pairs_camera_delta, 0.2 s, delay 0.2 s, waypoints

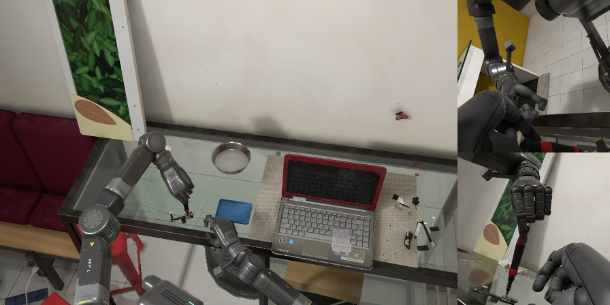R -77 256 1620, -60 0 80, -15 -98 -11, 6, tips 17 32 106, 18 62 107, 7 44 75, -10 40 66, -21 39 60. L -147 151 1613, 33 53 78, -41 -66 63, 2, tips 15 -34 124, 16 -59 125, 7 -45 63, -10 -43 56, -22 -41 51. Camera 1422, -5 -66 -75

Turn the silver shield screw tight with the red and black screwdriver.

R: position x=-1 y=+0 z=+0 rotation rx=+0.1 ry=+0.2 rz=+0.1 grip=-1 thumb thumb_x=+0 thumb_y=+0 thumb_z=+0 index index_x=+0 index_y=+0 index_z=+0 middle middle_x=+0 middle_y=+0 middle_z=+0 ring ring_x=+0 ring_y=-1 ring_z=+0 little little_x=+1 little_y=+0 little_z=-1 | L: position x=-2 y=-4 z=-3 rotation rx=-0.1 ry=-0.2 rz=+0.2 grip=-2 thumb thumb_x=+1 thumb_y=-12 thumb_z=-4 index index_x=+3 index_y=+14 index_z=-5 middle middle_x=+0 middle_y=+0 middle_z=+1 ring ring_x=+0 ring_y=+0 ring_z=+0 little little_x=+1 little_y=+0 little_z=+0
